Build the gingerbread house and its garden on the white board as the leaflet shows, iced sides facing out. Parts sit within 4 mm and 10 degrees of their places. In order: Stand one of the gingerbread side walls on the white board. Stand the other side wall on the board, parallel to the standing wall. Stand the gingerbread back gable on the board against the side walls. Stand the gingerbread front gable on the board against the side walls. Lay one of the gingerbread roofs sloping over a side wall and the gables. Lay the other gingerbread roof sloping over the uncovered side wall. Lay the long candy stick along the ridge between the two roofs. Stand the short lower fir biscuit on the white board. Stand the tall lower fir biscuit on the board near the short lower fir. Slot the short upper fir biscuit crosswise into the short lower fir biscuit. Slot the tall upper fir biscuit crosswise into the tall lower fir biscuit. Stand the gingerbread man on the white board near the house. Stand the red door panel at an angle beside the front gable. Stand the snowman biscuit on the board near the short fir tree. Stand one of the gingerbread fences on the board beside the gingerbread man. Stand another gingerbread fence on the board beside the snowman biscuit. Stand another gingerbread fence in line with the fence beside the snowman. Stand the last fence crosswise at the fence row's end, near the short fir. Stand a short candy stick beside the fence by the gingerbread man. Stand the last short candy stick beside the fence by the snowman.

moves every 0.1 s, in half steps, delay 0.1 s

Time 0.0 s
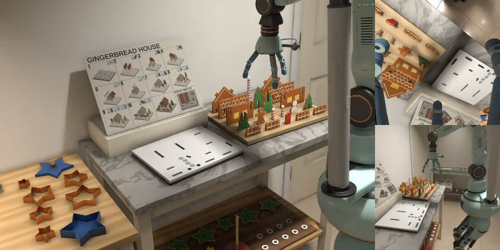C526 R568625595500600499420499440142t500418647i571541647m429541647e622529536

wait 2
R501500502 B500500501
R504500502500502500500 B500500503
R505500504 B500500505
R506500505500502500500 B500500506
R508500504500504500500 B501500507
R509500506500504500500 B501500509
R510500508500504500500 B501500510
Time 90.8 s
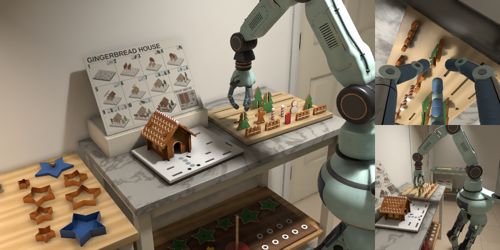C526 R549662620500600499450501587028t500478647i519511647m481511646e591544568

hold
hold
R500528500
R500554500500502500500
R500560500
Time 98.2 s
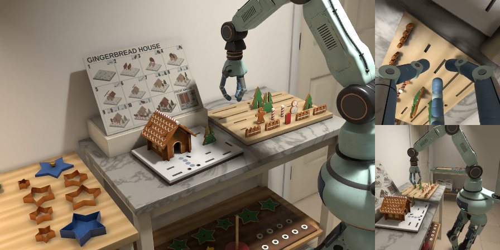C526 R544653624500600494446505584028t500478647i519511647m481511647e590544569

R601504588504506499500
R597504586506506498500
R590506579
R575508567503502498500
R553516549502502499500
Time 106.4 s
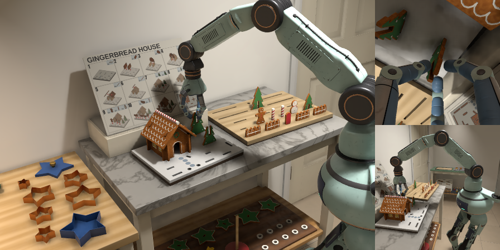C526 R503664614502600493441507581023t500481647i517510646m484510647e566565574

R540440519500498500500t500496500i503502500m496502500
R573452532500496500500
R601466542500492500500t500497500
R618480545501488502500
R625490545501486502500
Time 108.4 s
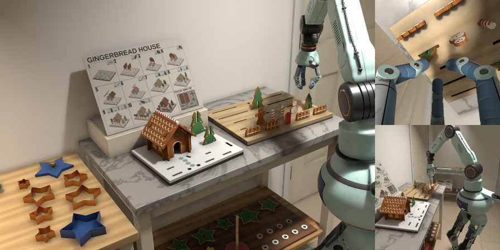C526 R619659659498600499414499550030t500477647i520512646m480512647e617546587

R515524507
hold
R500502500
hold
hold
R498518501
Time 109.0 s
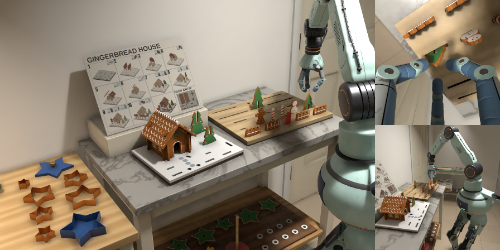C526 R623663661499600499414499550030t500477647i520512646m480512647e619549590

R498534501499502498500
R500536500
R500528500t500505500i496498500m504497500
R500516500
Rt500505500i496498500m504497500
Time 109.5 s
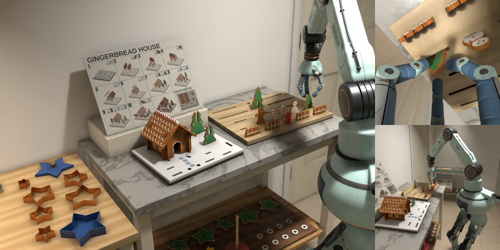C526 R622670661500600499414500551029t500478647i519511646m480511647e618552594

Rt500505500i496498500m505498500
Rt500505500i496498500m504498500
Rt500505500i496497500m505498500
Rt500505500i496497500m505497500
Rt500505500i496497500
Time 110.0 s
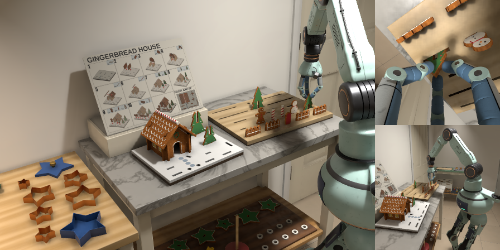C526 R622670661500600499414500551014t500486647i513508646m487508647e618552594

Rt500505500i496498500m505497500
Rt500500499i496498500m501499500
Rt500499499i496498500m500499499
Ri495497500
Rt500504499i498499499m505497498
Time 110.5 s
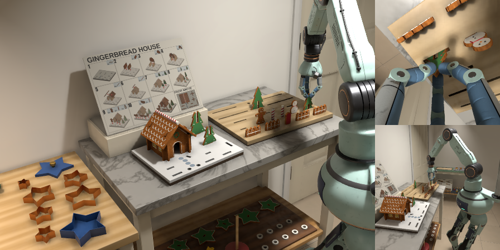C526 R622670661500600499414500551007t500488647i508505647m489507648e618552594

Rt500507497i495497496m510495495
R500498500t500508497i494497495m511494495
R500486500
R500470500m508494495
R500450500i495497497m508493495
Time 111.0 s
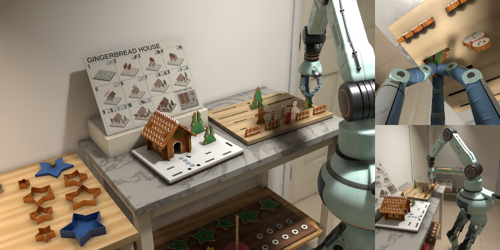C526 R622669661500600499414500551003t500490646i506504646m491506647e618551593

R498436497500498500500
R481424486500494500500
R460420474498488501500t500507497m509493495
R432426457497476499500i494497496m509492494
R410438443497464499500t500508496i493496496m511491494
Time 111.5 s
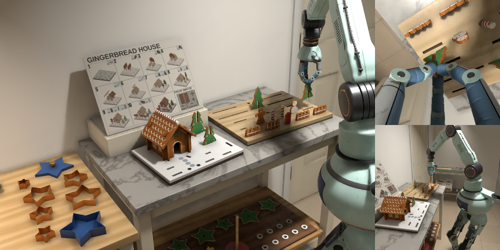C526 R618651658499600499412500547003t500490646i506503645m491506647e617544583

R399454433497452499500t500509495m511491493
R393468432496444501500
R389480430494440502500
R388488429494440502500
R389492430497440502500
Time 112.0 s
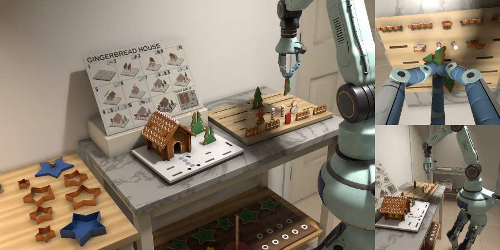C526 R591639640501600496400501503002t500491646i506503645m491506647e609537566

R389496430497442502500
R387500430497442502500
R387504430495442503500m511490492
R387506430495440503500
R388508431497440502500
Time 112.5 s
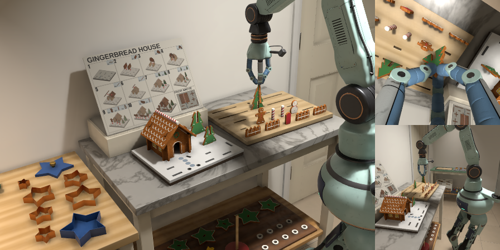C526 R561638620503600495413500450002t500491646i506503645m491506647e602536558

R388510431497442502500
R385512431495446503500
R389514433495456503500
R394516434497464502500
R413518448499478503500
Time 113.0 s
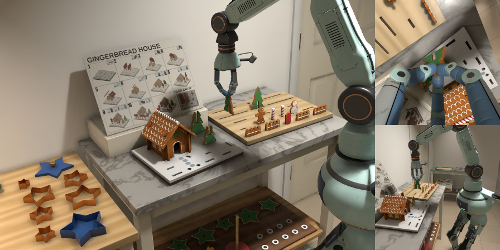C526 R531640601505600494449497414002t500490646i506503645m491506647e591540557

R435520462499490503500i494497497m510489493
R463524477498496501500
R484526491
R494518499
R500506500499500503500
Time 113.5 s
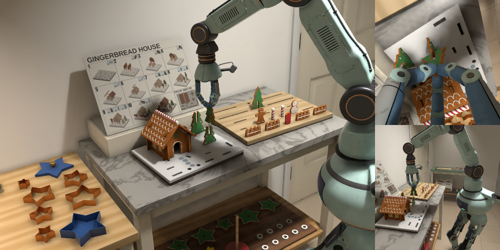C526 R517646591505600494459496409002t500490646i506503645m491505647e582544557

hold
Rt499509495i495498497
hold
R498502504499502503500
R495504506499502506500
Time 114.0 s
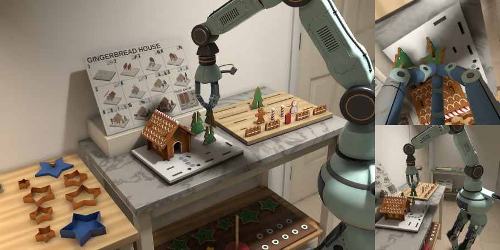C526 R517647591504600493459495409002t500490646i506503645m491505647e582544557

R495508503
R498510501
R500512500t499509495i496498498m511489492
R500512500
R500510500
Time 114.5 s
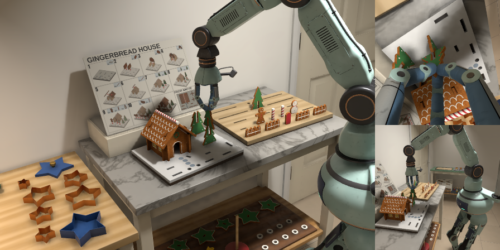C526 R516649592501600493458494409002t500490646i506503645m491505647e581545558

R500510500
R500512500
R500512500
R502512499
R502510499
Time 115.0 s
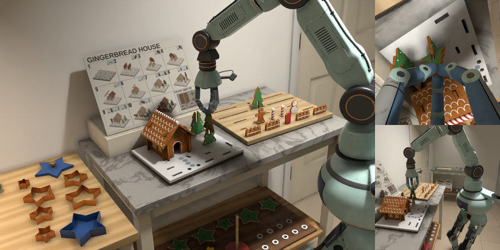C526 R516653592501600493458494409002t500490646i506503645m491505647e580546558

R500510500
R500512500t499510495i497498498
R500512500
R500510500
R500510500
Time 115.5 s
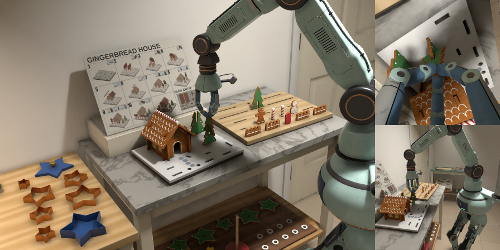C526 R516656592501600493458494409002t500490646i506503645m491505647e579546559

R500512500
R500512500
R500510500
R500510500
R500512500
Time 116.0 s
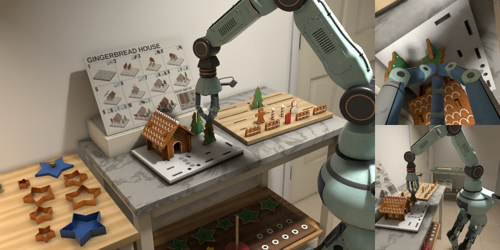C526 R516659592501600493458494409002t500490646i506503645m491505647e578547559

R500512500
R500512500t499510495i498499499
R500512500
R500512500
R500510500
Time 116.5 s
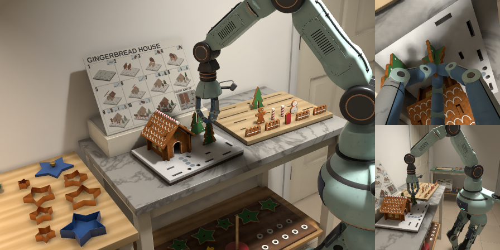C526 R516662592501600493458494409002t500490646i506503645m491505647e577549560

R500510500
R500512500
R500512500
R500510500
R500508500
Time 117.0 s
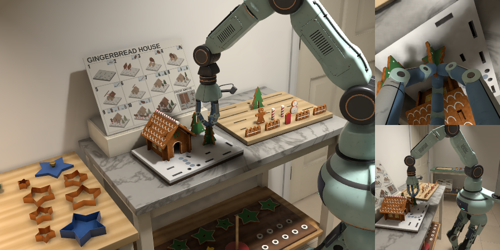C526 R516665592502600493458494409002t500490646i506503645m491505647e575550561

hold
R500500500
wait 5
Rt499508496m510491493
Rt500504499i499499500m504496498
Rt500499500i501500500m499500500
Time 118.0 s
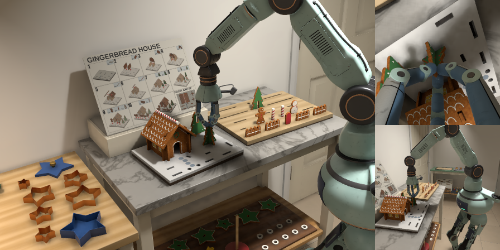C526 R516665592501600493458494409002t500490646i506503645m491505647e575550561

Rt500497500i502502500m497501500
Rt500496499i504503500m496502500
Rt500492499i508505500m492504499
Rt500493500i508505501m492504500
Rt500496500m495503500
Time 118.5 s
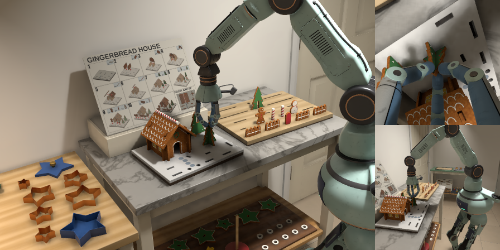C526 R516665592501600493458494409012t500485646i510506646m488508647e575550561

R500498500m499501501
R498480501m501500500
R501458504m501499500
R511442519500506500500
R524436539502514499500t500496500i504502500m497501500
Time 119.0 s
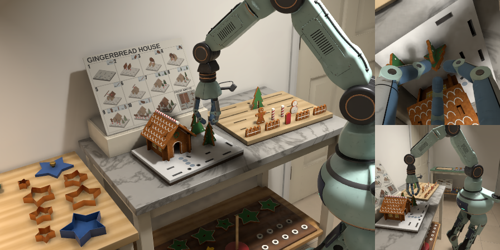C526 R516661592501600493458494409022t500481646i516509646m483510647e577548560

R543442563502532499500
R558452584501552497500m497502500
R567468595502564496500
R568482592502566496500
R568490592503568498500
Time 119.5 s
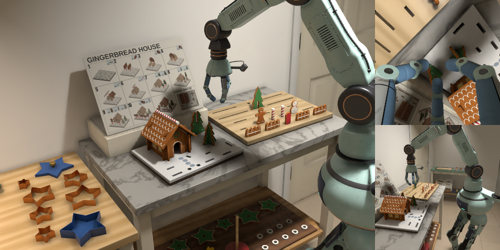C526 R528647611501600494429496430029t500477646i520511646m480511647e586544563

R566498590503568498500
R568502592503570498500
R568504592503568498500
R569508591503568498500
R568510589505568497500
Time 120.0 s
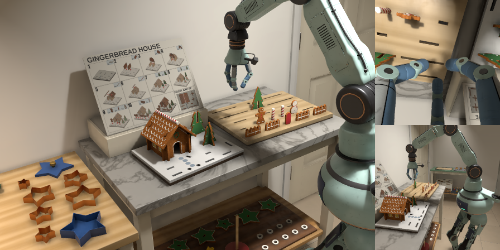C526 R546646636499600496401499488030t500477646i520511646m480512647e591546574

R570514592503568498500
R569516594503564498500
R563518585503548498500
R554520572503530501500
R535524548503514501500
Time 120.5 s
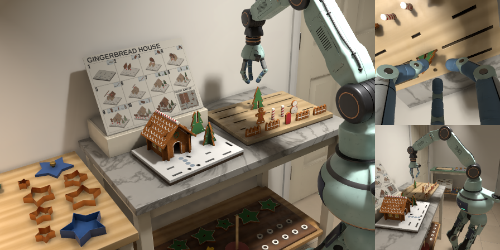C526 R564650661500600498411501545030t500477646i520511646m480512647e596553588

R519528524
R505520507502500499500
hold
hold
R500500500
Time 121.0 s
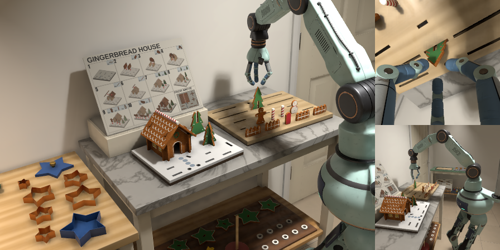C526 R569655668500600499414500551030t500477646i520511646m480512647e597557593

hold
R500516500
R500532500
R500538500
R500532500t500503500i497499500m503498500
